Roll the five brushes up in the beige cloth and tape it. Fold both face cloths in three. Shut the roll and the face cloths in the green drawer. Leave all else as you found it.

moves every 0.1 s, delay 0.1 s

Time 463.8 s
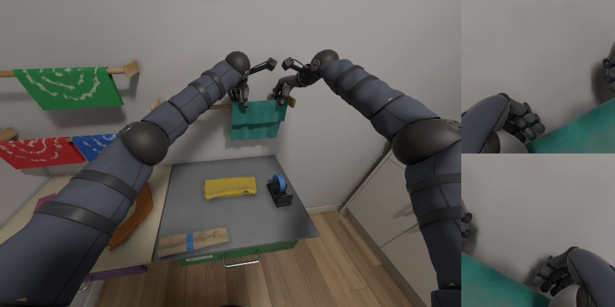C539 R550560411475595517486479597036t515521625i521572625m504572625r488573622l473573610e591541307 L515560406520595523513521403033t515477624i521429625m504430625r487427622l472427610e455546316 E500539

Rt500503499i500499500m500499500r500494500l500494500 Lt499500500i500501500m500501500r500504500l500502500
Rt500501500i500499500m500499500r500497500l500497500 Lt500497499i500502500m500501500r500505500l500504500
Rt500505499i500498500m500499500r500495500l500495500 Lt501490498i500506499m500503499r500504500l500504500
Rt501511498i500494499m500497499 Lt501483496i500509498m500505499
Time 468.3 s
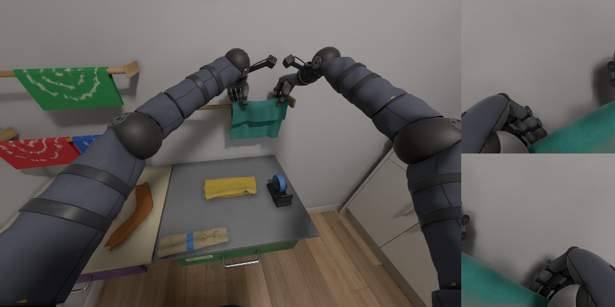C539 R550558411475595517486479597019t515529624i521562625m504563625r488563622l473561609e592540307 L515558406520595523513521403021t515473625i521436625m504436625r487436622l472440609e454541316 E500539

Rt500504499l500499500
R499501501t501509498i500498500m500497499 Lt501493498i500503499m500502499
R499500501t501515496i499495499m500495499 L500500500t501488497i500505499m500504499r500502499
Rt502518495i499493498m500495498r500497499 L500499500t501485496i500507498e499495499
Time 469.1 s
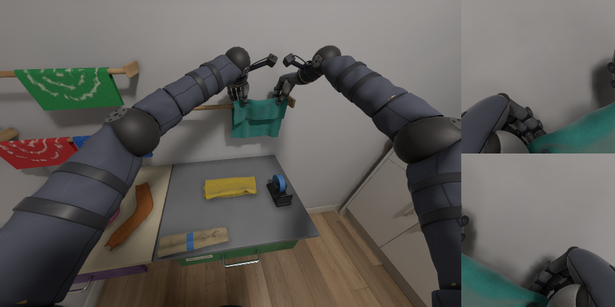C539 R550557411475595517486479597010t516535623i521558624m504562625r487562622l473560609e591540308 L515557406520595523513521403009t516464623i521441624m504438625r487436621l472440609e453538315 E500539

Rt500506499
Rt500505499i500501500 Lt500495498l500501500
Rt500504499r501500500l500499500 Lt500496499i500502500
Rt500502500i500501501 Lt500498500i500501500m500502499
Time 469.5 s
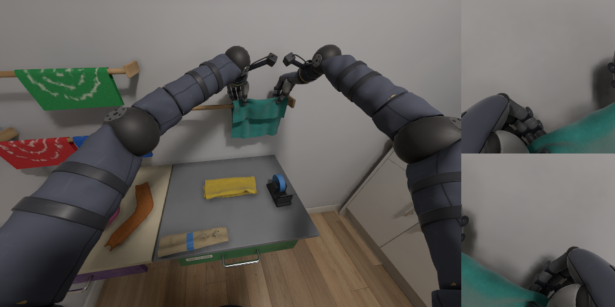C539 R550556411475595517486479597011t516534624i521559624m504562626r487562621l473559609e591539308 L515556406520595523513521403009t516464623i521441624m504438625r487437621l472441609e454538315 E500539

Rt500506498i500499500 Lt500494498i500503499m500503499
Rt501513496i500495499m500495498r500499500 Lt501486495i499507498m500506498l500501500e499496499
Rt501518494i500492498m500493498l500499500 L500502502t501483494i499508497r500502500
R500502502t501517494i500494498
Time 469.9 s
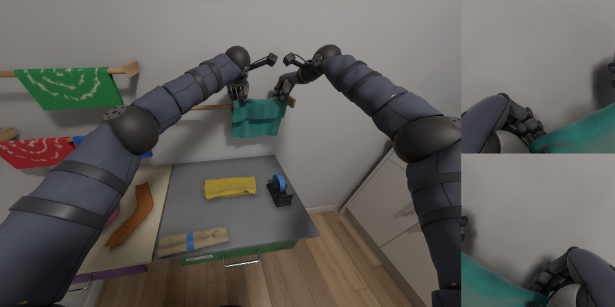C539 R550556411475595517486479597009t516536623i521557624m504561626r488562621l473558609e591539308 L515556406520595523513521403006t516462622i520442624m504439625r487437621l472442609e453537315 E500539

R500501502t501515495r500498499 L499502502m500506498e500495500
Rt500511497i500496499l499499500 Lt501488496r501502499l500501500e498495499
Rt500508497i500497499m500495498r500499500 L500503502t500490497i500508498
Rt500506498i500498499r500501500 L500503502t500492497i500507498m501503499r500501500
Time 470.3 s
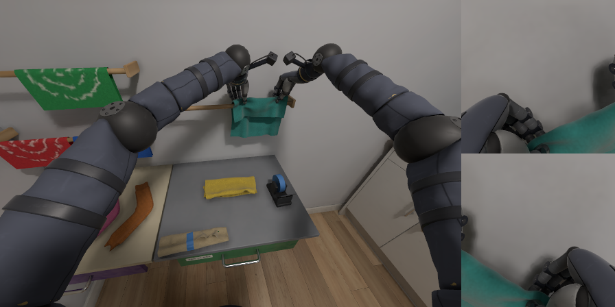C539 R550556411475595517486479597006t516538623i521557624m504560626r488561621l472557609e591539308 L515556406520595523513521403003t516459622i520441624m504442624r488439621l472443609e453535315 E500539

Rt500504499i500499500l500499500 Lt500494498l500501500
Rt500503499m501496499 Lt500496499i500505499m500502500r500499500
Ri500499500 Lt499497499r500500501
Rt500505499 Lt500495498r500501500
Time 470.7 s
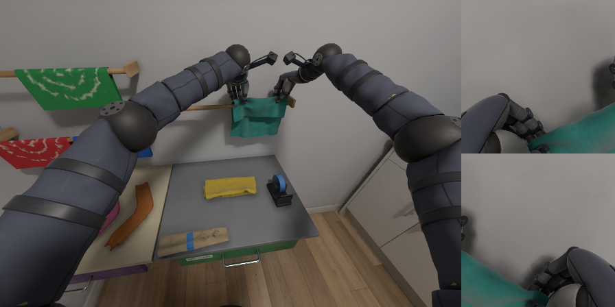C539 R550556411475595517486479597007t516537623i521558625m504560626r488562621l472556609e591539308 L515555406520595523513521403003t516460623i521441625m504442625r488439621l472444609e453535315 E500539

Rt500512496i499495498m500494498 Lt500488495i500509497m500505498l500501500
R499503502t501518494i499492497m500493497r500499500 Lt501485494i500510496r500503499
R499502502t501518493i499491497 L500503501
R500502502m500493497 L500502501
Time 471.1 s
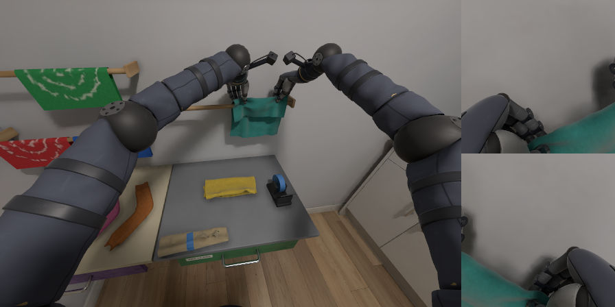C539 R549555411475595517486479597004t516540623i521558625m504559625r488561621l472556609e591539308 L515555406520595523513521403002t517459622i521442625m504443624r488441621l472444609e453535315 E500539

Rm500493497l500499500
Rr500499500 L500502501i499511496
R501502501
L500501501
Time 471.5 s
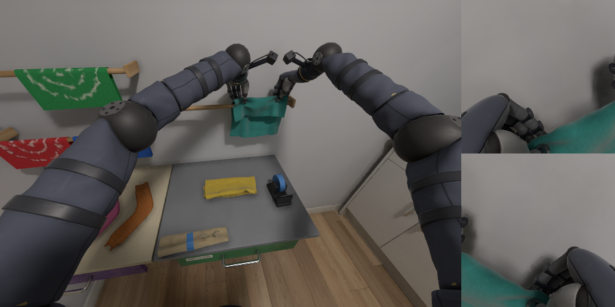C539 R549555411475595517486479597003t516540623i521558625m503558625r488560621l472555609e591539308 L515555406520595523513521403001t517459622i521442625m504443624r488442621l472444609e453535315 E500539

hold
Rr500499500
Ri500490497
hold
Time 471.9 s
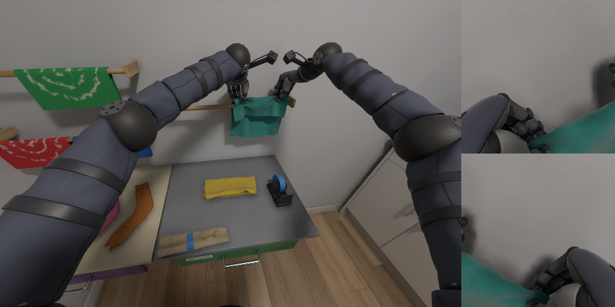C539 R549555411475595517486479597003t516540623i521558625m503558625r488559621l472555609e591539308 L515555406520595523513521403001t517459622i521442625m504443624r488442621l472444609e454535314 E500539

hold
Rt501517493i499490496r500499500l500499500
Rm501494498
hold
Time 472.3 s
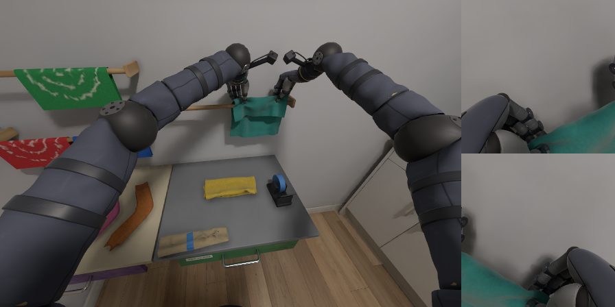C539 R549555411475595517486479597003t516540623i521558625m504557625r488558621l472554609e591539308 L515555406520595523513521403001t517459622i521442625m504443624r488442621l472444609e454535314 E500539

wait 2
R500501501 L500501501
R500500500 L500499500
R501498499501500500500 L500497499501500500500
R501496499 L500495499
R501494498501500500500 L500493498501500500500l500501500
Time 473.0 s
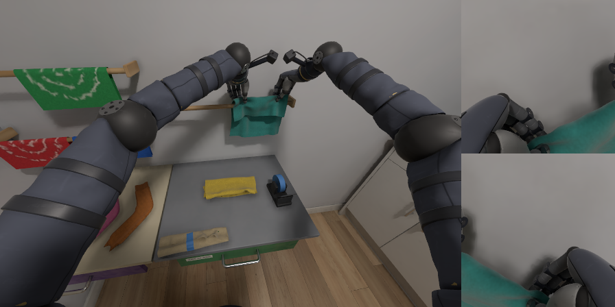C539 R550554411475595518486478597002t516540623i521558625m504556625r488558621l472554609e592538307 L515555405520595524513521403001t517459622i521442625m504443624r488442621l472444609e453534314 E500539

R500492496502500501500 L501491497502500500500
R500490494 L500490495503500501500
R500489493503500500500 L500490493503500501500
R501489492504500500500 L501490491504500500500
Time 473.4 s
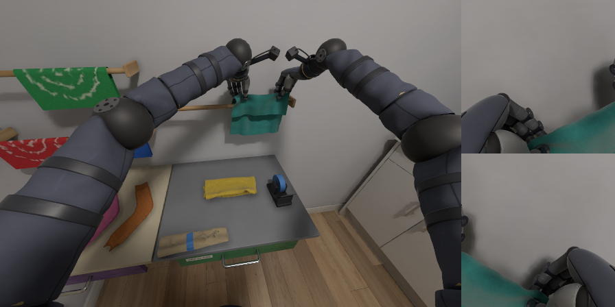C539 R550551409474595520486476596002t516540623i521558625m504556625r488558621l472554609e594538305 L515551404519594527513525404001t517459622i521442625m504444624r488442621l473445609e451533314 E500539

R502489490505500501500 L502489490504500500500
R502487488505500501500 L501488488505500501500
R502487486506500501500 L502487486506500501500
R502488484506500501500 L502487484506500501500
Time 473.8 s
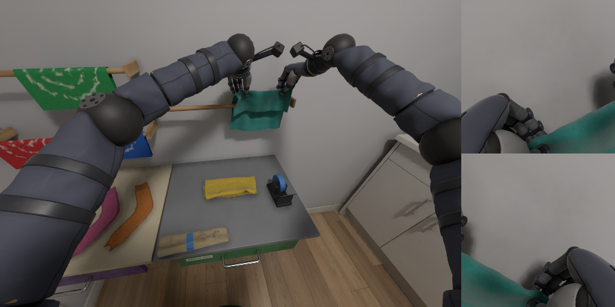C539 R550546405474593527487469594002t516540623i521558625m504556625r488558621l472554609e601537301 L515546400518592534513532406001t517459622i521442625m504444624r488442621l473445609e446530313 E500539

R502488483505500501500 L502488483505500501500
R502489481503500501500e517495485 L503489481503500501500
R503490479503500501500e517496485 L503490480502500500500
R504490478 L503490478502500500500
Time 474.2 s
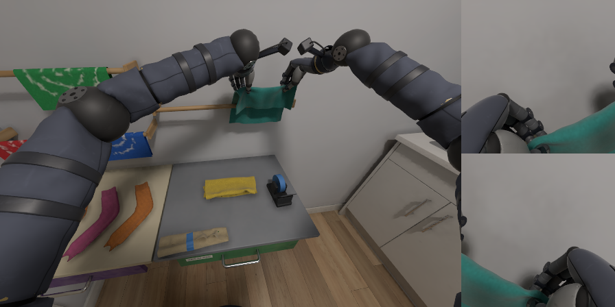C539 R551541397473590534488462592002t516541623i521558625m504556625r488558621l472554609e609536295 L517541392517590540512538408001t517458622i521442625m504444624r488442621l473445609e442527312 E500539

R503490477502500500500 L503490477502500500500
R503492476 L503491476502500500500
R503493476501499500500 L502493477
R502495477 L502496477e494491496
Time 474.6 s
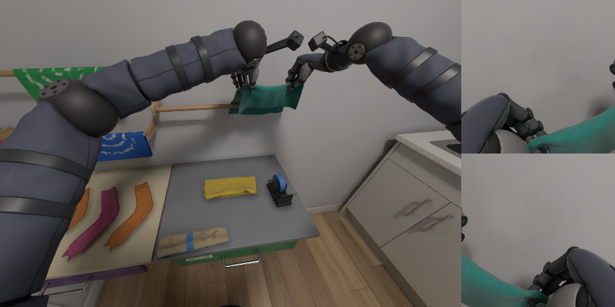C539 R553537387472589536488459590002t516541623i521558625m504556625r488558621l472554609e616536289 L518537383517589543513541410001t517458622i521441625m504444624r488442621l473445609e438525311 E500539

R501498477 L503498476
R501501477499500500500 L501501476
R501504476498500500500 L500504477499500500500
R500506476498500500500 L500506477498500500500
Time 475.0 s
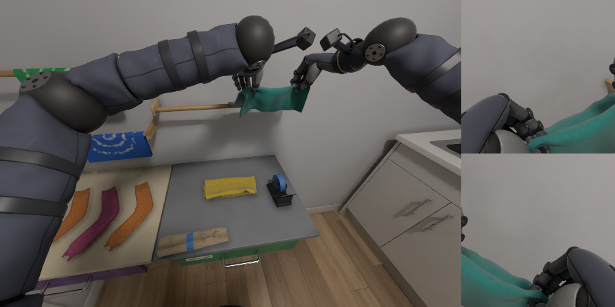C539 R553536377472589536487459590002t516541623i521558625m504556625r488558621l472554609e620538283 L518536372517589543513541410001t517458622i521441625m504444624r488442621l473445609e436523310 E500539

R499508477497500500500e510501487 L500508477497500500500
R497510477497500500500e508499488 L497510477497500500500
R494512478497500499500 L494512478497500500500
R490515479496500499500 L490515479496500500500
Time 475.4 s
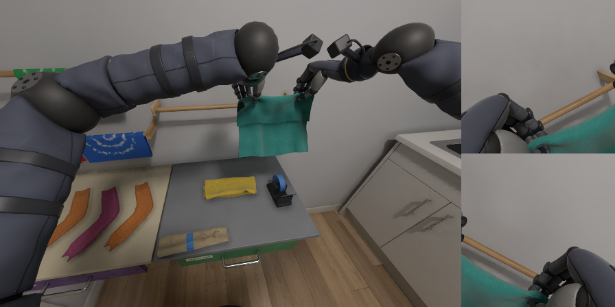C539 R553540368472590534488462592002t516541623i521558625m504556625r488558621l472554609e624538279 L518540363517590540513538409001t517458622i521441625m504444624r488442621l473445609e434523310 E500539

R487518480495500499500 L487519479495500500500
R484522480494499499500 L484522480494500499500e482506499
R482523481494499499500 L483523481494500499500
R482523481494500499500 L482523481494500499500
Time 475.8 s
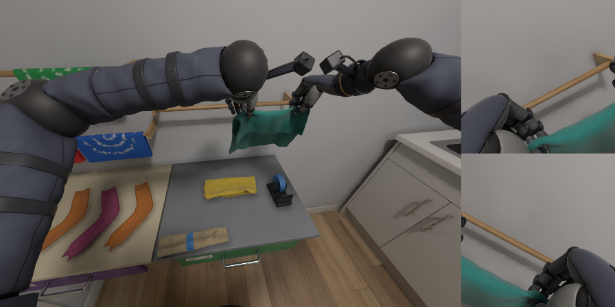C539 R547549358473593527487469594002t516541623i521558625m504556625r488558621l472554609e625539277 L512549353518592533513531406001t517458622i521442625m504444624r488442621l473445609e425526310 E500539

R481523481494500499500 L482524481494501500500
R481524481494500499500 L481524481494500500500
R482524481494500499500 L482524481493500499500
R483524481494500499500 L482524481494500499500
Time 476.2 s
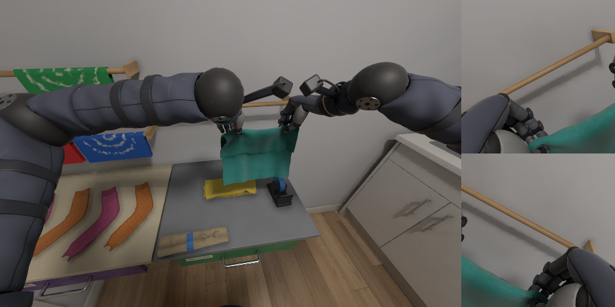C539 R539560349475595519487478597002t516540623i521558625m504556625r488558621l472554609e624540280 L504560344519595525514523404001t517459622i521442625m504444624r488442621l473445609e416532309 E500539

R482524481494500500500 L482524482494500500500e481510495
R483524482495500500500e495500507 L484524483494500500500e483509495
R486524484495500499500 L486524484495500500500
R488524486496499499500 L488525485496500500500
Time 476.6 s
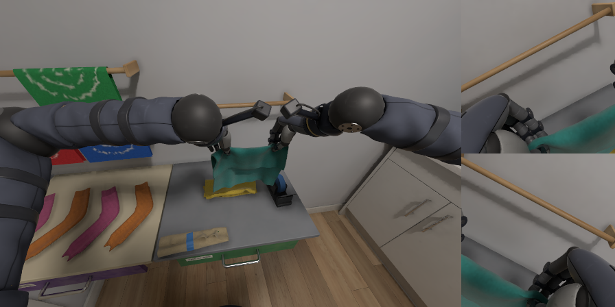C539 R532570341475596511487485598002t516540623i521558625m504556625r488558621l472554609e621541283 L497570336521596517514514402001t517459622i521442625m504444624r488442621l473445609e409537307 E500539

R489525487496499499500 L489525487496500500500
R490525488496500499500 L490524488496500499500
R491525488497500500500 L491525488496500499500
R491525488497500500500 L491525488497500500500
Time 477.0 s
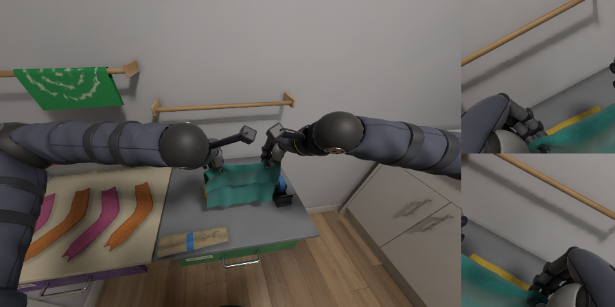C539 R527581335477597505486491599002t516540623i521558625m504556625r488558621l472554609e619544286 L492581330521597512514509401001t517459622i521442625m504444624r488442621l473445609e404544306 E500539

R491524488497500499500 L492524489497500500500e490509496
R492521490497500499500e495504507 L493521490497500500500e491510497
R494517492e496503505 L493516492498500500500e493509497
R496512495499500500500 L495512494498500500500
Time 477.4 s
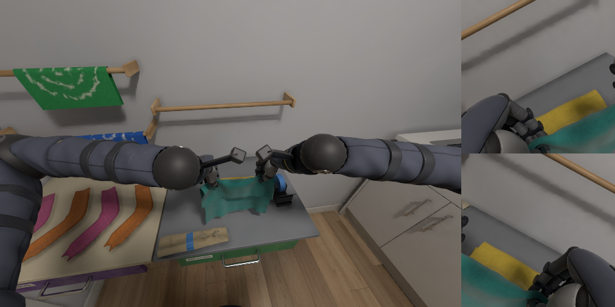C539 R523591331477597501486495599002t516540623i521558625m504556625r488558621l472554609e617547289 L488591326522597508514505401001t517459622i521442625m504444624r488442621l473445609e400549305 E500539

R497508496499500500500 L497508496
Lm501504499
L500501500
Lt501485494
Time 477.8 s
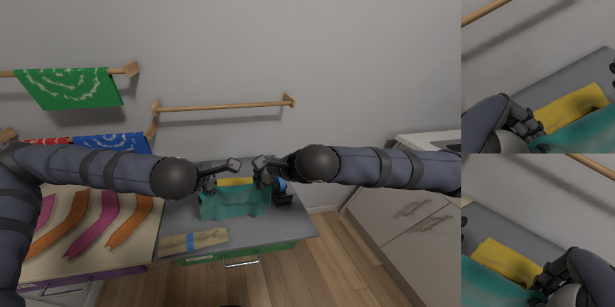C539 R522594329477597500486496599002t516540623i521558625m504556625r488558621l472554609e617548290 L487594324522597506514503401001t517459622i521442625m504444624r488442621l473445609e400550304 E500539

hold
Lm500504498
hold
hold
